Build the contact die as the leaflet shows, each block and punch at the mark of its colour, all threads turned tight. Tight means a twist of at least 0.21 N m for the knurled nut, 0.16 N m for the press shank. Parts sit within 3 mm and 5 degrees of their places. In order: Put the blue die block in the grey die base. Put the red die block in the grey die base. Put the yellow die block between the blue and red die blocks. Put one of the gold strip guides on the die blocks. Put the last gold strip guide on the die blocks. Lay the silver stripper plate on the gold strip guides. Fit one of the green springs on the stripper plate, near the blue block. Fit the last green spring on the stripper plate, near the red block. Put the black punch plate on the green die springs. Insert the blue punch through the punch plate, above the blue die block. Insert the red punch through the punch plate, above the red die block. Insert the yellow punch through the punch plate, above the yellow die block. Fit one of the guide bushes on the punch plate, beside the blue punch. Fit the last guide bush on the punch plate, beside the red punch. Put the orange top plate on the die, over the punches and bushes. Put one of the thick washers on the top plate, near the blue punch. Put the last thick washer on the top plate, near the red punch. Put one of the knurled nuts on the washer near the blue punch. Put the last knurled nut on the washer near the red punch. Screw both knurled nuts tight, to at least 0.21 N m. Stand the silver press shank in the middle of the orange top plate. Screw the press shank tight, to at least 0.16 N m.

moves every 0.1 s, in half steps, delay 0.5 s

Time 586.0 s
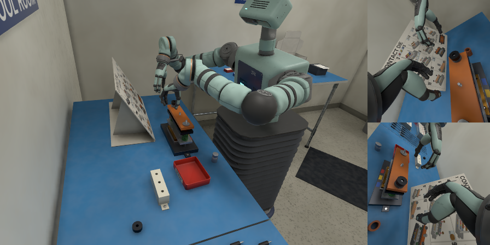C531 R483602494500600500471500404043t513512605i520568606m506568605e504598575 L493602454500600502585501447040t513487604i520434605m506435605e556560381

R504504502 L479498373499468502500
Rt500495500 L479500373497468501500
L481508374498468499500
L481530374497468501500
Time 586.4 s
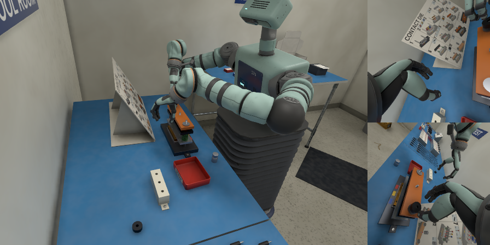C531 R497602483499600500489500401032t513519604i520563605m506563605e501599566 L488602426500600501595500469040t513487604i520434605m506435605e569560372

L479556373497468501500
L479580373497468501500
L480596380497468501500
L483602400497474501500
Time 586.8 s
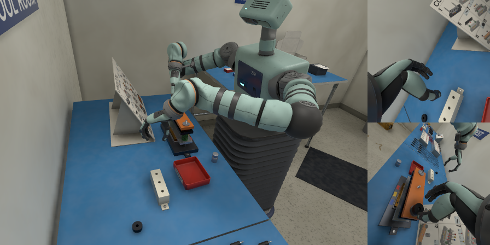C531 R498604482500600500489500401039t512514605i520565605m506565605e502601565 L483603397500600501600500493040t513487604i520434605m506435605e576560368

R501496503 L488598425497480501500e462552523
L495578457497488501500
L497552483
L498526499497498501500
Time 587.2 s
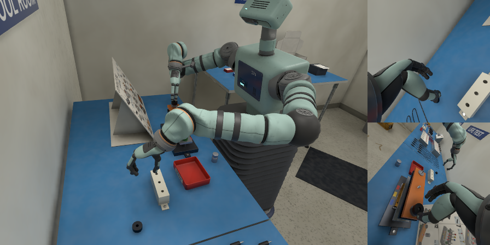C531 R498604482500600500489500401039t513513604i520565605m506566606e502601565 L479614368500600501599499517040t513487604i520434605m506434605e576566368

hold
L502498505499500502500
hold
L501496503
